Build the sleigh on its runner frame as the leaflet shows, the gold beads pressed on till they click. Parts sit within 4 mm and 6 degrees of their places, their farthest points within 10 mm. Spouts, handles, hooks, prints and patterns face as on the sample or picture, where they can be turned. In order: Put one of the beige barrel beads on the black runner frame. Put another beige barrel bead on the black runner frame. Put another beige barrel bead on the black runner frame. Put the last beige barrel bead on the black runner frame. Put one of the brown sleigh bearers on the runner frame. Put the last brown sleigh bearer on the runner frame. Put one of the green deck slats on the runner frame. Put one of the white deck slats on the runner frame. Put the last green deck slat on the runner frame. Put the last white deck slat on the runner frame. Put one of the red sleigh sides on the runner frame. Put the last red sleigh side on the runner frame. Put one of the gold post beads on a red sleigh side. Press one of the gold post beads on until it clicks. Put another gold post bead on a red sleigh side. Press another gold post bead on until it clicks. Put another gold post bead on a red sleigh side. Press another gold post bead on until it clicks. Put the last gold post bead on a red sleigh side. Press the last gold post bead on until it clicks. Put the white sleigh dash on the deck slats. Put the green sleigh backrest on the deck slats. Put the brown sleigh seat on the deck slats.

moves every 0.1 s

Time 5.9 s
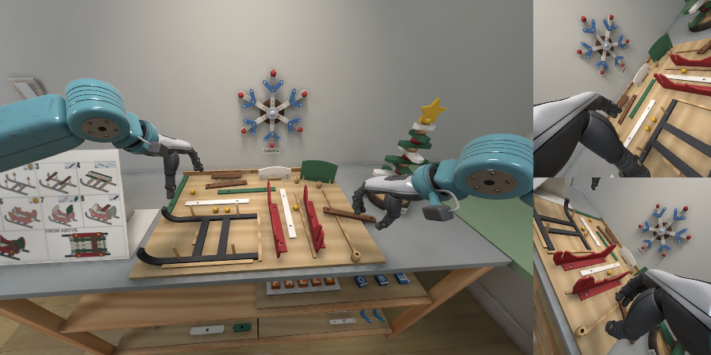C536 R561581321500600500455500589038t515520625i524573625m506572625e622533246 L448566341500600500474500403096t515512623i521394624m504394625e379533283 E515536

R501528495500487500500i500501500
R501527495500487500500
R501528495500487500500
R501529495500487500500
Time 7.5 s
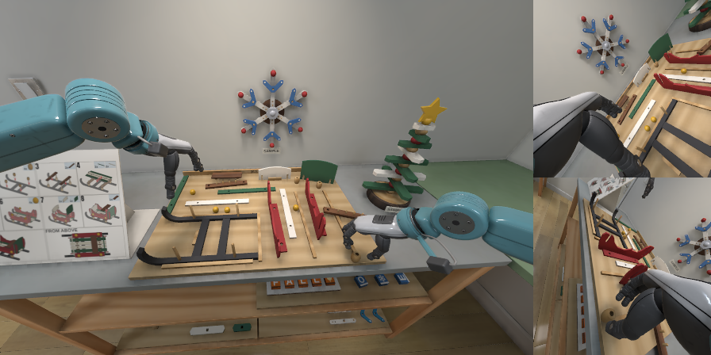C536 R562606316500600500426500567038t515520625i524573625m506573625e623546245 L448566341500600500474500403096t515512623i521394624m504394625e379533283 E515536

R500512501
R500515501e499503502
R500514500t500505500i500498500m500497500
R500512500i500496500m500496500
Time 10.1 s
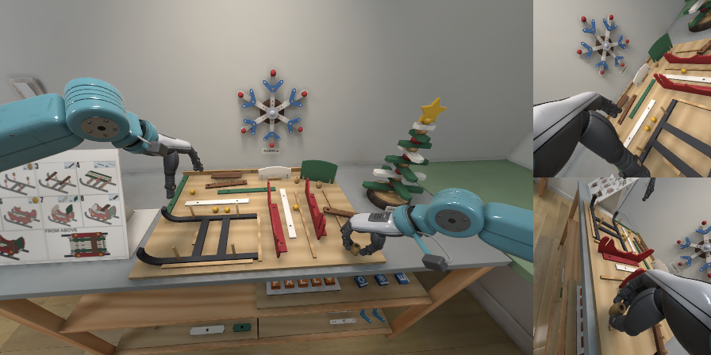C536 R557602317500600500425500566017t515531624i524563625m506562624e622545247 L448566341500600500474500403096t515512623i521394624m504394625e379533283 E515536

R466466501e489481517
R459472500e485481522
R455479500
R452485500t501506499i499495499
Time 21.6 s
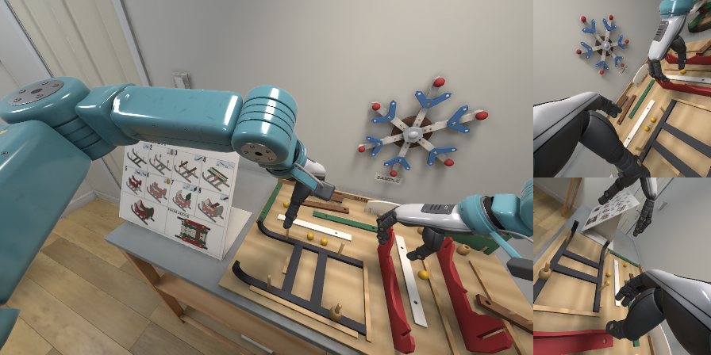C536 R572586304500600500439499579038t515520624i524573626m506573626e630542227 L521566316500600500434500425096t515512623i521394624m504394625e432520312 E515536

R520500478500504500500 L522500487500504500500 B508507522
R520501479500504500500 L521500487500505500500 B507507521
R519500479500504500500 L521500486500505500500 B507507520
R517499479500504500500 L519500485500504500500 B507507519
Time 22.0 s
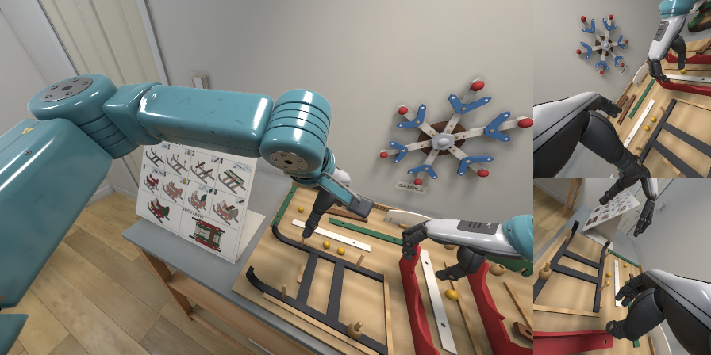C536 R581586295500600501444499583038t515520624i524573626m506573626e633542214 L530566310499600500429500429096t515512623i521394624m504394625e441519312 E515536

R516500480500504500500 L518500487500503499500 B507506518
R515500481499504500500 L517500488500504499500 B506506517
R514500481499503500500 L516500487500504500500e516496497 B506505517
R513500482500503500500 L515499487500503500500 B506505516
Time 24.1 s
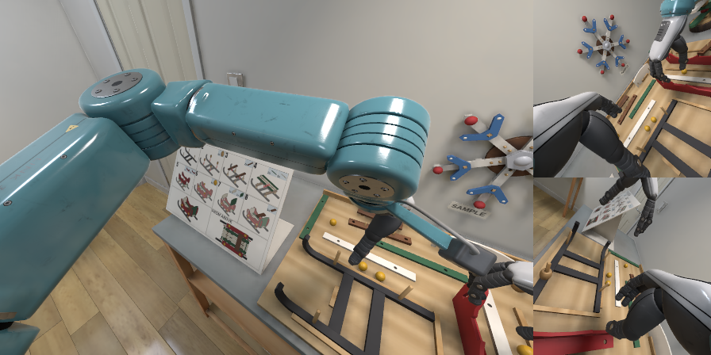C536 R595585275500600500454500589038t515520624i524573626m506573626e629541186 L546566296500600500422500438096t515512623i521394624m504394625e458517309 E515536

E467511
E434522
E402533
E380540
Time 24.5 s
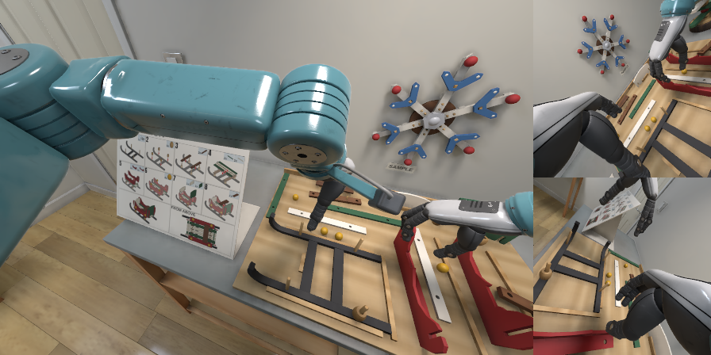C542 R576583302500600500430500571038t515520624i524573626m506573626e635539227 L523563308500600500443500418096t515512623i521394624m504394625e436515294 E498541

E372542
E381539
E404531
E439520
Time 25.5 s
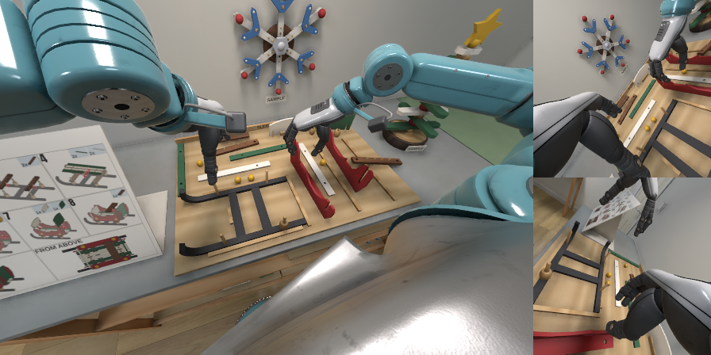C552 R524579334500600500403500523038t515520624i524573626m506573626e614535303 L476559311500600500496500400096t515512623i521394624m504394625e410511252 E465552

R504496510500498500500
R508494522500496500500
R511496533500494500500
R514500541500492500500
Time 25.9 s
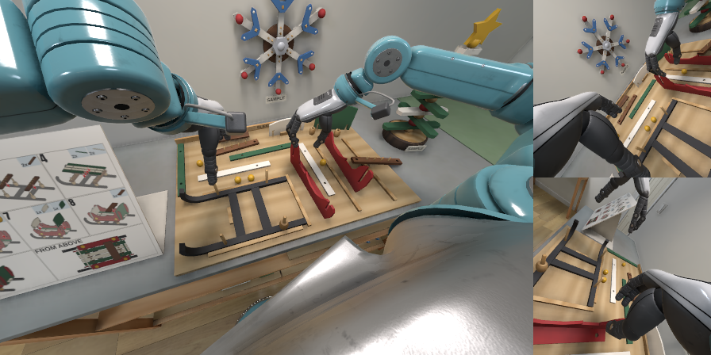C552 R527577342499600500402499518038t515520624i524573626m506573626e613535305 L476559311500600500496500400096t515512623i521394624m504394625e410511252 E465552

R516503545500491500500
R517505546500491499500
R516506546501492499500
R516506546501492500500
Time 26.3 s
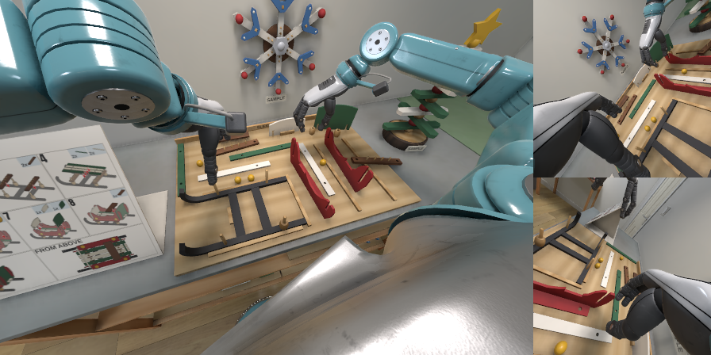C552 R534579359500600499400500506038t515520624i524573626m506573626e607536312 L476559311500600500496500400096t515512623i521394624m504394625e410511252 E465552

R517509546501492500500
R516512546501492499500
R515516544501492499500
R515520541500492499500
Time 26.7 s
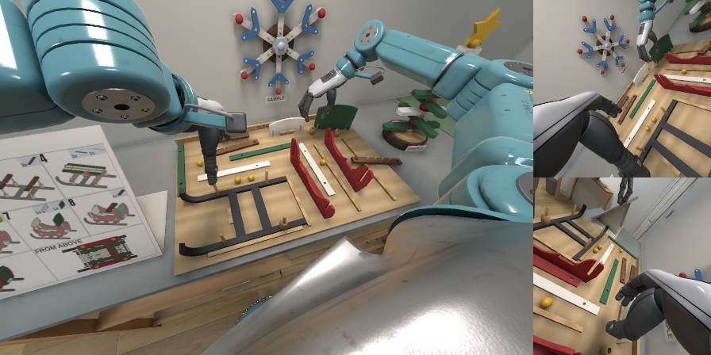C552 R541584381500600500400499492039t515520624i524573626m506573626e595537323 L476559311500600500496500400096t515512623i521394624m504394625e410511252 E465552

R513527535501494499500e463506524
R510531528501495499500
R507529518
R503524508
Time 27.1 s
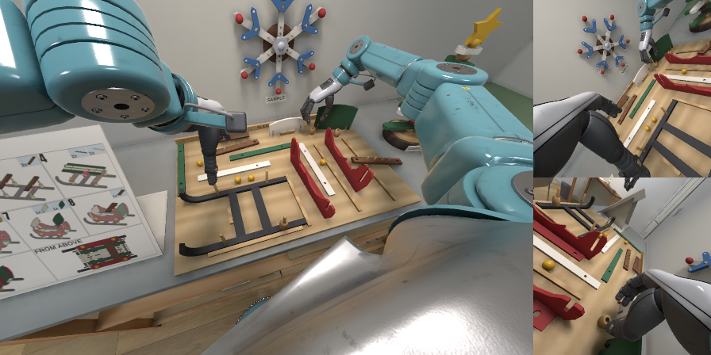C552 R545596393500600499401500484039t515520624i524573626m506573626e580541332 L477559311500600500496500400096t515512623i521394624m504394625e410511252 E465552

R502513503501500500500
R501504501
hold
hold
hold
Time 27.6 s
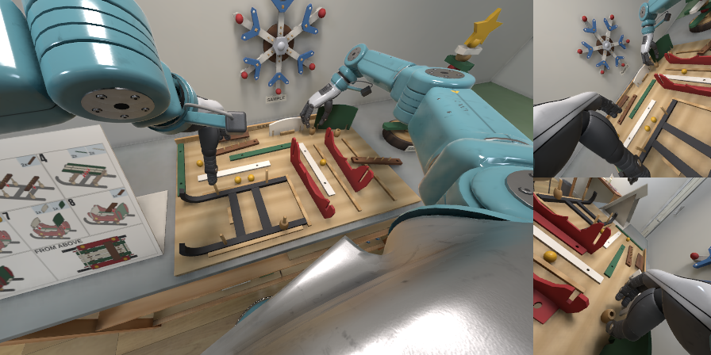C552 R546599393500600500401500484039t515520624i524573626m506573626e579543332 L477559311500600500496500400096t515512623i521394624m504394625e410511252 E465552

hold
hold
R500507501500500499500
R499514503
R499516502
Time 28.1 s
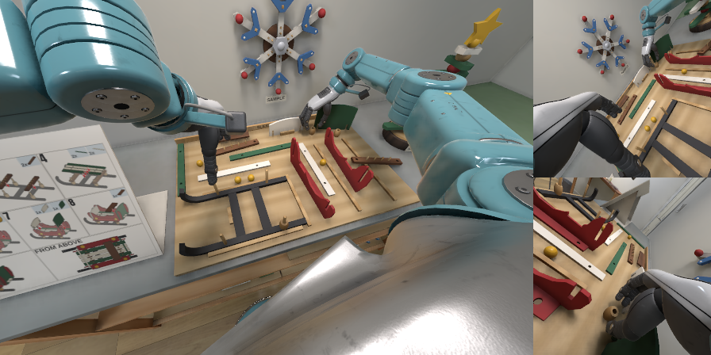C552 R546603394501600500401501484039t515520624i524573626m506573626e577544333 L477559311500600500496500400096t515512623i521394624m504394625e410511252 E465552

R500514501t501505500i500495500m500497500
R500512500i499497499m500498499
R500509500t501508499i499495499m500496499
R500505500t500501500i500499500m500499500
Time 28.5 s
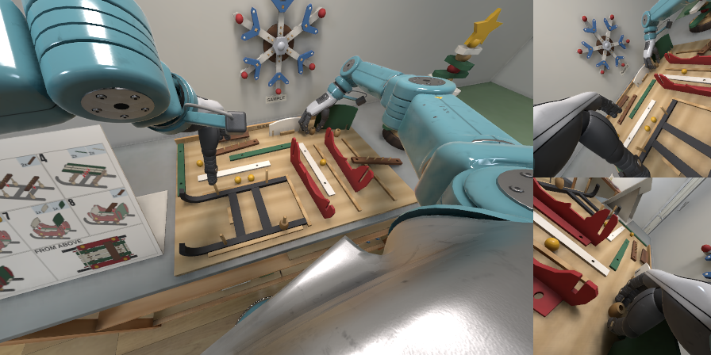C552 R546608394501600500401501484028t516526624i523569625m506570625e575547333 L477559311500600500496500400096t515512623i521394624m504394625e410511252 E465552

Rt500503499i500497500m500498500
Rt499499500i500500501
Rt500502500i500499500
Rt500500501i500498500
Rt500503501i500494500m500493501
Rt500504500m500491500
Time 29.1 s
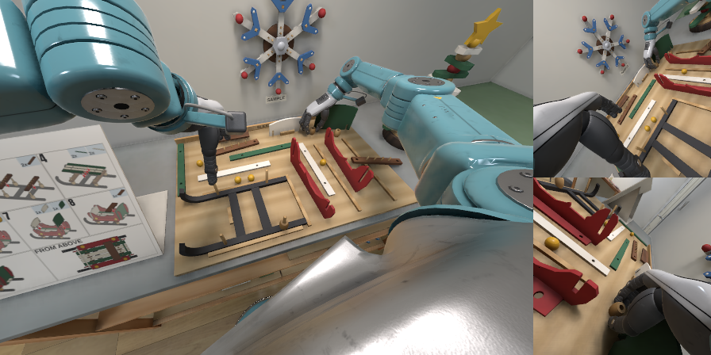C552 R546608394501600500401501484024t515527625i524565626m506567625e575547333 L477559311500600500496500400096t515512623i521394624m504394625e410511252 E465552

Rt500506500i500494500m500495500
Rt500502499i500498499m500500499
Rt500505498i499496498m500499499
Rt501508497i499495498m500497499
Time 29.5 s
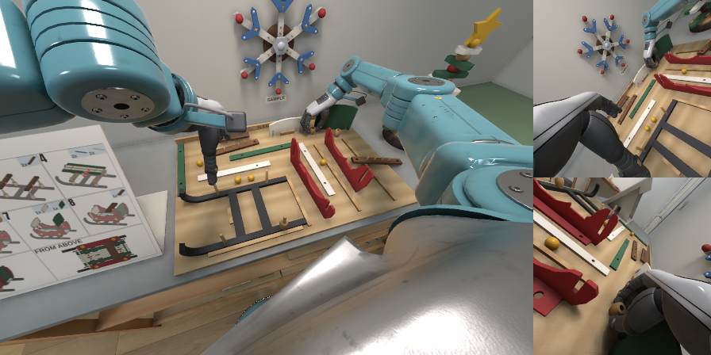C552 R546608394501600500401501484018t515529624i524563625m506562625e575547333 L477559311500600500496500400096t515512623i521394624m504394625e410511252 E465552

hold
hold
R498487498500501500500 L491491496500501500500
R495473495500503500500 L480482492
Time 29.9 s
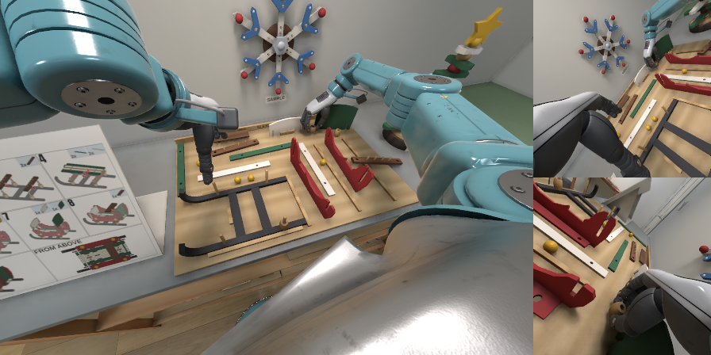C552 R545604393501600500401501485017t515531624i524563625m506561625e576546332 L474557310500600500496500400096t515512623i521394624m504394625e408510251 E465552

R487465489500507500500 L468480487500502500500
R480464482500512500500 L459484485500503500500
R475469477500516500500e536483481 L453487483500503500500
R472476473500518501500 L451488481500503500500
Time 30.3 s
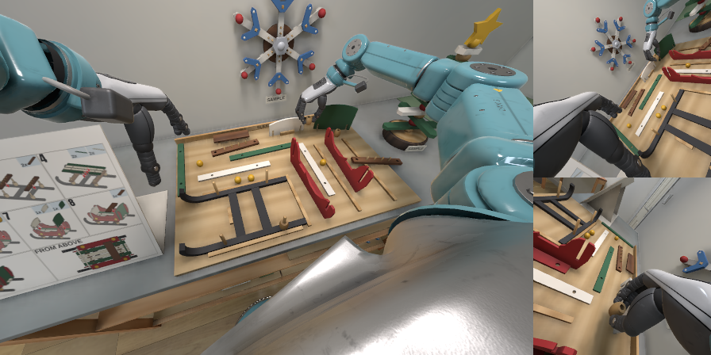C552 R536590386501600501400501505017t515531624i524563625m506561625e591539326 L456550303500600501492501400096t515512623i521394624m504394625e396511239 E465552

R469483471499519501500 L450489481500504500500
R469487471499519501500e512498492 L449491481499504500500e474507457
R469489472500519501500e512497491 L449492481499503501500
R470492471500519501500e508495494 L449491481500503501500
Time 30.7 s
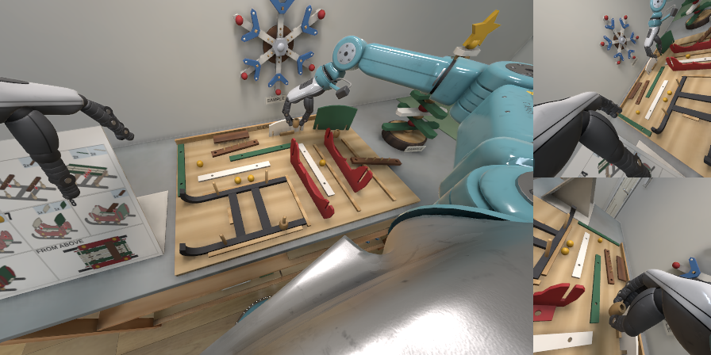C552 R523585374501600501405501532017t515531624i524563625m506561625e598537321 L434546295500600500486500401096t515512623i521394624m504394625e383515221 E465552

R469494471499519501500 L450492482500503500500
R470495473499518501500t502506499m500498499 L452492483500503500500
R480497481499512501500 L460493485499503501500
R492498492 L469495488499502501500
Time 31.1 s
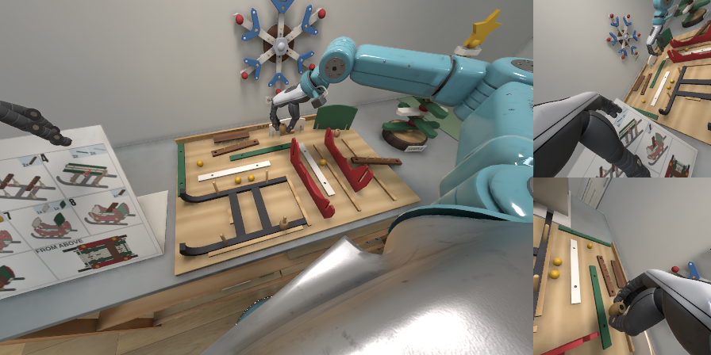C552 R513583365500600500414500551017t515530624i524563625m506561624e599536321 L415543288500600500482500402096t515512623i521394624m504394625e378520206 E465552

L483497494
R500501501500501500500 L494499498500500500500
hold
R500500500
hold
R500501500 L500501500
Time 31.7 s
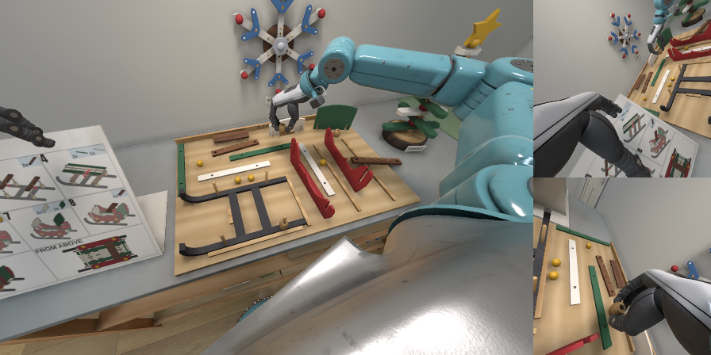C552 R513583365500600500415500552017t516530624i524563625m506561624e598536321 L412542287500600500481500402096t515512623i521394624m504394625e378521203 E465552

Re500496500 Le501495498
Re499493500 Le501493497
Re499490499 L500500500e501492497
Re499489499 Le501492497
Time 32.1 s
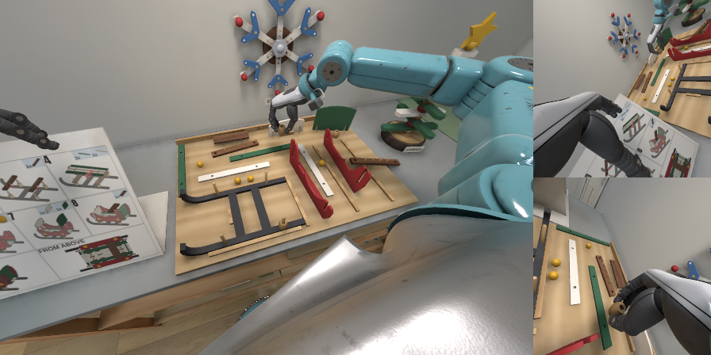C552 R512586366500600500415500552017t516530624i524563625m506561624e598536321 L412545288500600500481500402096t515512623i521394624m504394625e377521202 E465552

R500501500e498487499 Le502490496
Re498486499 Le502489496
Re498484499 Le502488495
Re497484500 Le502488495
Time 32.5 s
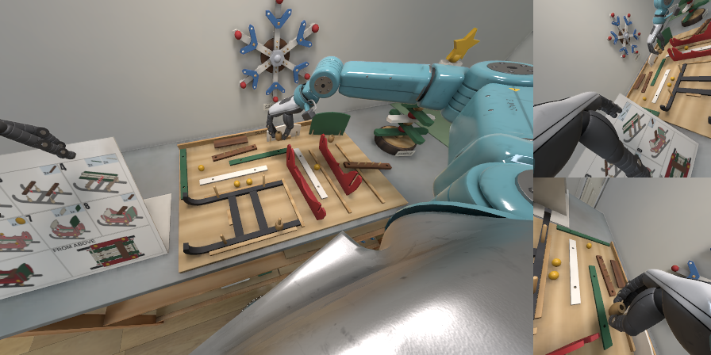C552 R510594368500600500415500552017t516530624i524563625m506561624e595538324 L410553291500600500481500402096t515512623i521394624m504394625e376524203 E465552

Re497485500 Le502488496
Re497487500 Le502490497
Re497487500 Le502490497
Re497487500 Le502489497
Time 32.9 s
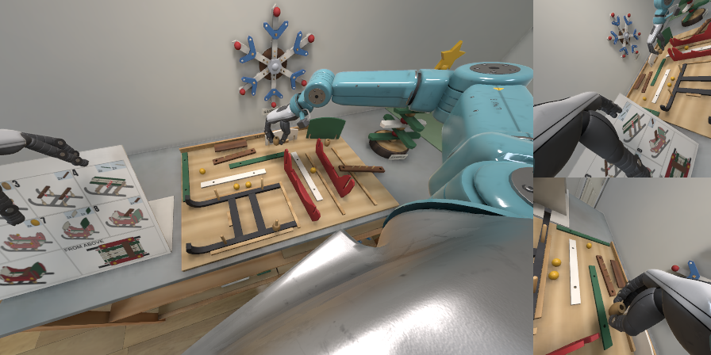C552 R509601370500600500415500552017t516530624i524563625m506561624e592539326 L408560293500600500481500402096t515512623i521394624m504394625e376526204 E465552

Re497488500 Le502490497
Re497488500 L500500500e502490498
R500499500e496489500 L500499500e502490498
Re496487500 Le502488498
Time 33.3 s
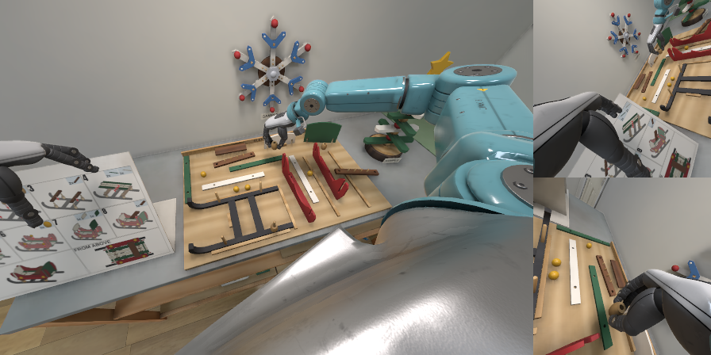C552 R508608372500600500415500552017t516530624i524563625m506561624e590541328 L407567295500600500481500402096t515512623i521394624m504394625e375529205 E465552

Re496487500 Le502488498
Re497492500 L500500500e501493499
R500500500 Le501496500
hold
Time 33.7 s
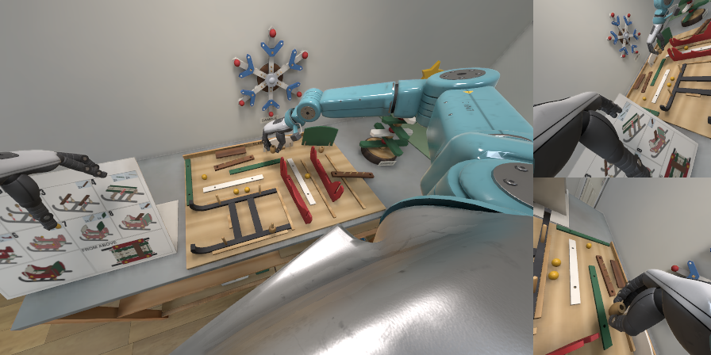C552 R507613374500600500415500552017t516530624i524563625m506561624e587542329 L406573296500600500481500402096t515512623i521394624m504394625e375531205 E465552

hold
hold
hold
R491495491500506500500
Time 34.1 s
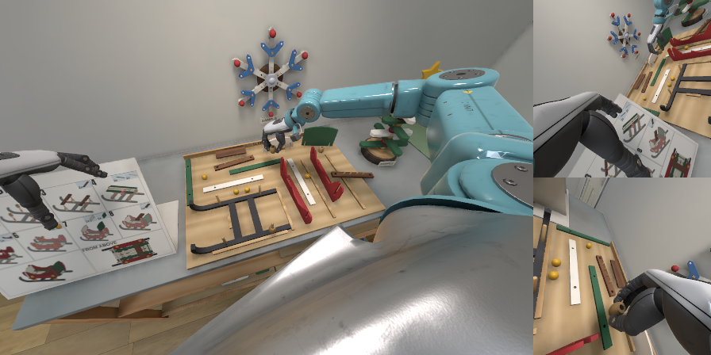C552 R507614374500600500415500552017t516530624i524563625m506561624e587542329 L406573296500600500481500402096t515512623i521394624m504394625e375531205 E465552

R481492481500512500500
R473494475500516500500
R470498473500518500500
R469500473500520500500
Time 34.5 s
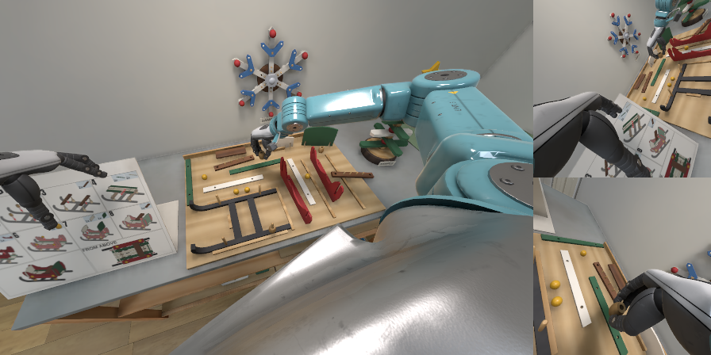C552 R495612363501600500430501572017t516530624i524563625m506561624e583544332 L406573296500600500481500402096t515512623i521394624m504394625e375531205 E465552

R469501473500520500500
R469501472500520500500
R469502472500520501500e457511511
R469503472500520500500e453511509
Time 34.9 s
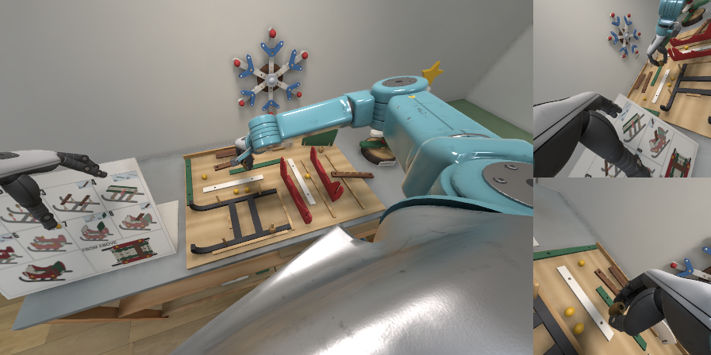C552 R481612351500600500454500589017t516530624i524563625m506561624e567549337 L406573296500600500481500402096t515512623i521394624m504394625e375531205 E465552

R469504472500519500500e450512506
R469504471500519500500
R470505472500520500500
R470506472500520500500
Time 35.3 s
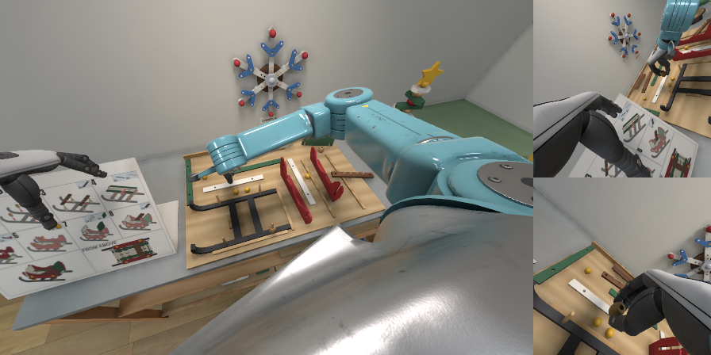C552 R468614339500600500482500598017t516530624i524563625m506561624e545555338 L406573296500600500481500402096t515512623i521394624m504394625e375531205 E465552

R470508473500519499500
R474509476500516499500e454513486
R481510481501512500500e466510487
R490508490501507500500
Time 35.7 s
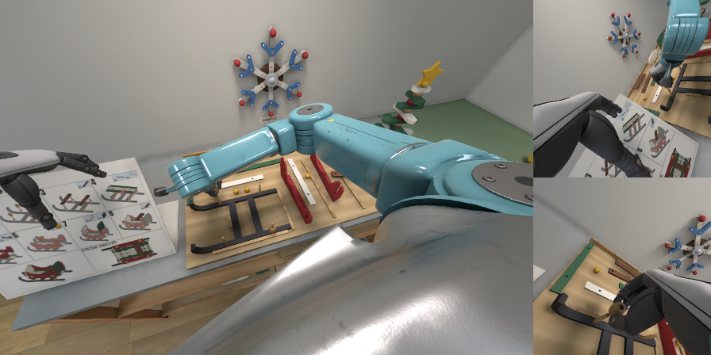C552 R458618329501600500503500600017t516530624i524563625m506561624e526561332 L406572296500600500481500402096t515512623i521394624m504394625e375531205 E465552

R497503497500502500500
hold
hold
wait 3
R500501500m500497499
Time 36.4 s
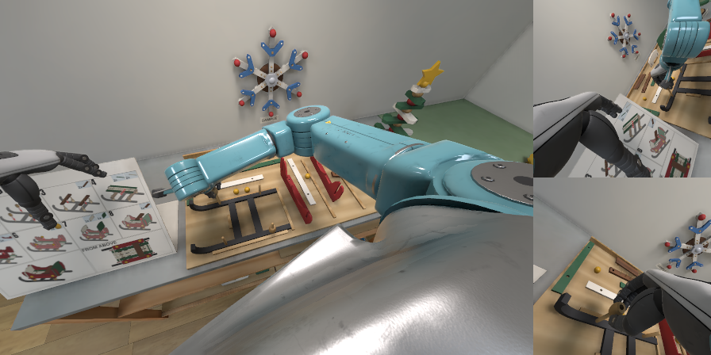C552 R458618329500600500504500600017t516530624i524563625m506561624e524561331 L406572296500600500481500402096t515512623i521394624m504394625e375531205 E465552

R501502500500500501500
R502504501
R502505501
R500506500
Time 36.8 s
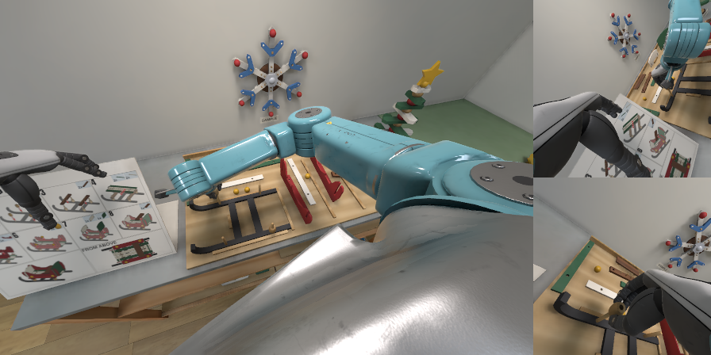C552 R458620330500600500504500600017t516530624i524563625m506560624e525562331 L406572296500600500481500402096t515512623i521394624m504394625e375531205 E465552

R500506500
R500506500
R500506500
R500506500
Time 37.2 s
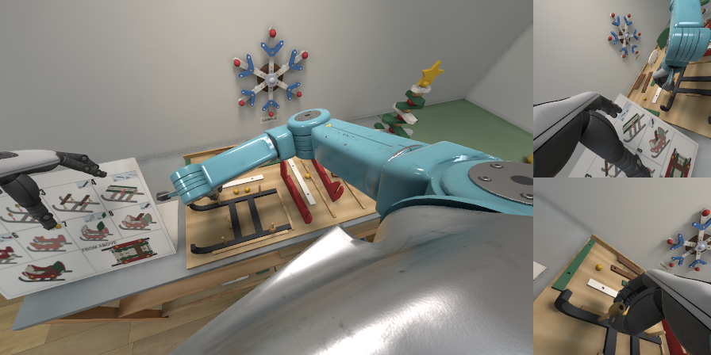C552 R458622330500600500504500600017t516530624i524563625m506560624e525563331 L406572296500600500481500402096t515512623i521394624m504394625e375531205 E465552

R500506500
R500505500
R500505500
R500506500
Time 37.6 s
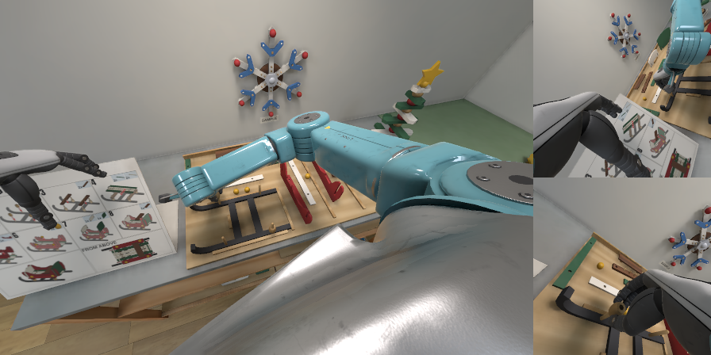C552 R458625330500600500504500600017t516530624i524563625m506560624e525565330 L406572296500600500481500402096t515512623i521394624m504394625e375531205 E465552

R500506500
R500506500500501500500
R500505500
R500505500
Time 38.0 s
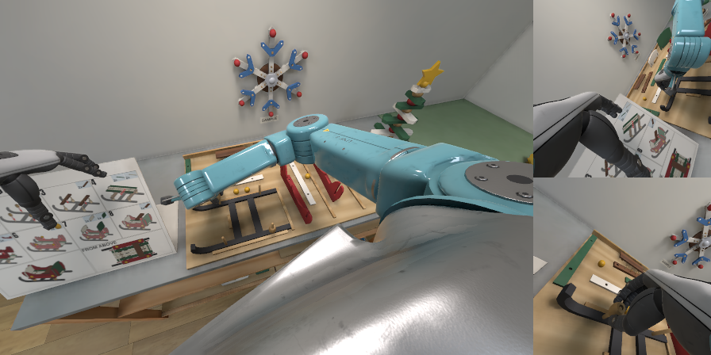C552 R459627330500600500505500600017t516530624i524563625m506560624e525566330 L406572296500600500481500402096t515512623i521394624m504394625e375531205 E465552

R500505500
R500506500
R500506500
R500506500
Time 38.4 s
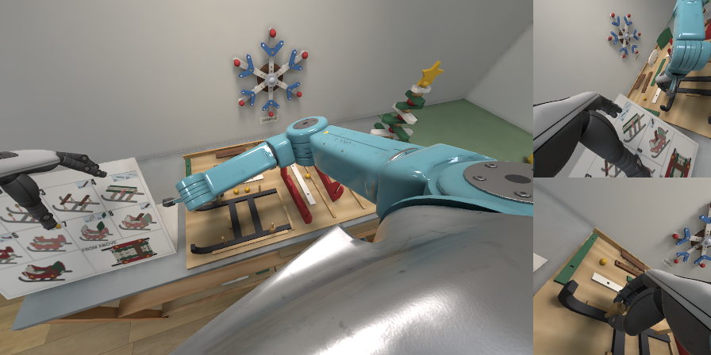C552 R459630330500600500505500600017t516530624i524563625m506560624e525567329 L406572296500600500481500402096t515512623i521394624m504394625e375531205 E465552

R500506500
R500506499
R500505499
R500505500
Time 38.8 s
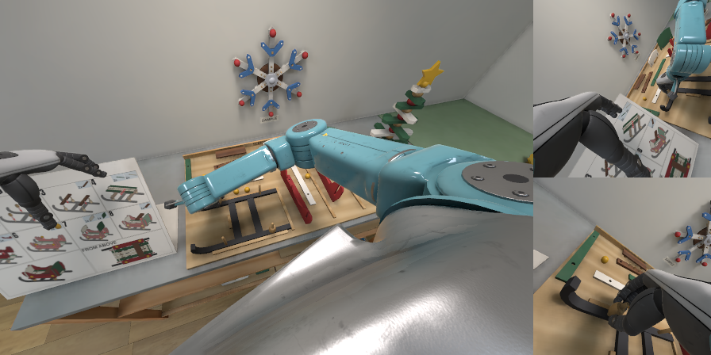C552 R459632329500600500505500600017t516530624i524563625m506560624e525569328 L406572296500600500481500402096t515512623i521394624m504394625e375531205 E465552

R500506501e499499499
R500506500
R499505500
R500504500
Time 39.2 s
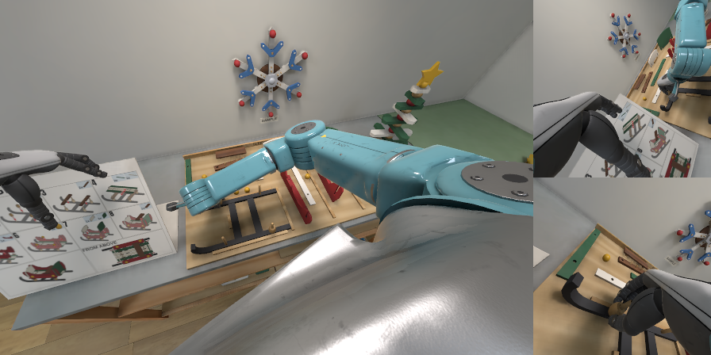C552 R458635330500600500505500600017t516530624i524563625m506560624e524569328 L406573296500600500481500402096t515512623i521394624m504394625e375531205 E465552

R500502500
hold
hold
hold
R500499500t500503499i500498499m500499499
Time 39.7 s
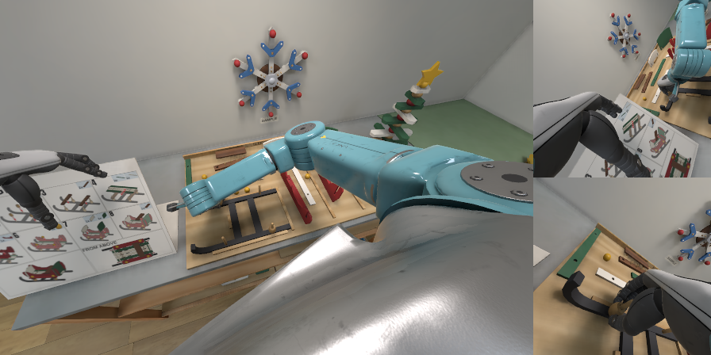C552 R458636330500600500505500600017t516530624i524563625m506560624e524569328 L406573296500600500481500402096t515512623i521394624m504394625e375531205 E465552

Rt500499500i500499500m500499500
R500498500i500501500m500501500
R500498500t500499500i500502500m500502500
R500498500t500498500i500503500m500503500
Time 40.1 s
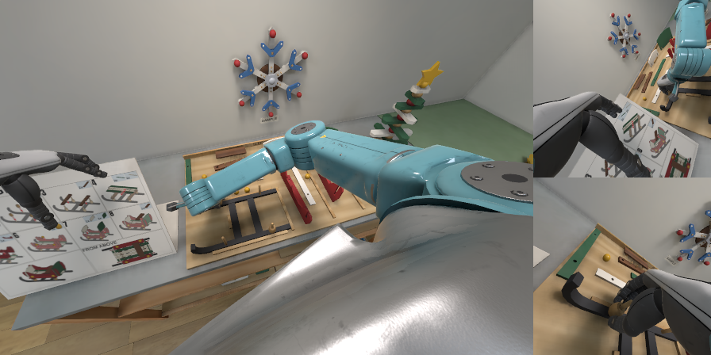C552 R458635330500600500505500600020t515528624i524564625m506562624e524569328 L406573296500600500481500402096t515512623i521394624m504394625e375531205 E465552

R500498500t500497500i500503500m500503500
Rt500492500i500508500m500510501
Rt500494500
Rm500507500
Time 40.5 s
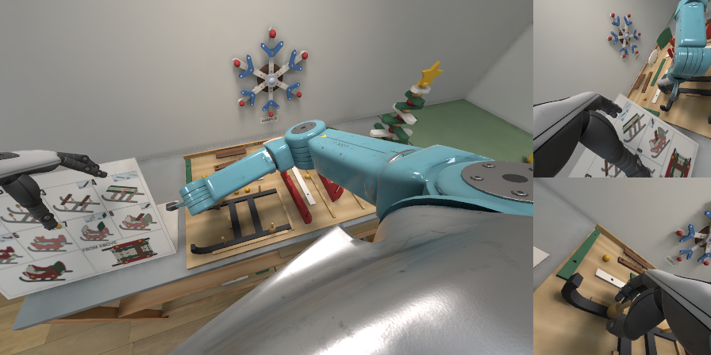C552 R458634330500600500505500600035t515521624i524572625m506571625e524569328 L406573296500600500481500402096t515512623i521394624m504394625e375531205 E465552

Rm500503500
R500498500t500499500
R501486501
R503473503500501500500
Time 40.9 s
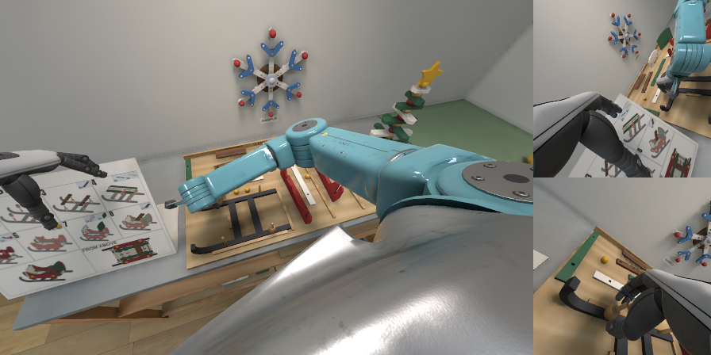C552 R459630330499600500505500600038t515521624i524573625m506573625e525568329 L406573296500600500481500402096t515512623i521394624m504394625e375531205 E465552

R510462507500503500500e509481512
R519459512500506500500e516479514
R529466520500509500500e525483514
R535478524500511499500e530488512
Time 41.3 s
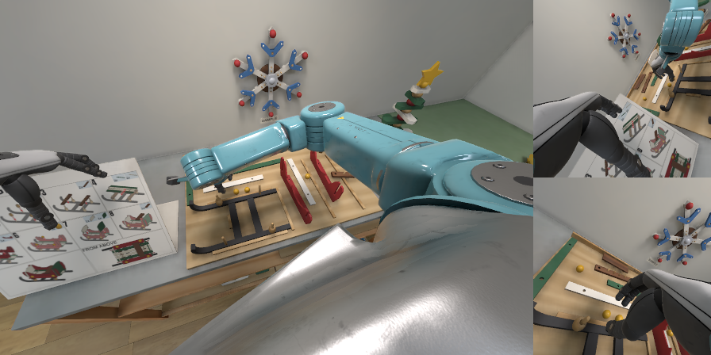C552 R466616335499600501513500599038t515520624i524573625m506573625e532560334 L406573296500600500481500402096t515512623i521394624m504394625e375531205 E465552

R524490516500507499500
R508497506
hold
R500500500
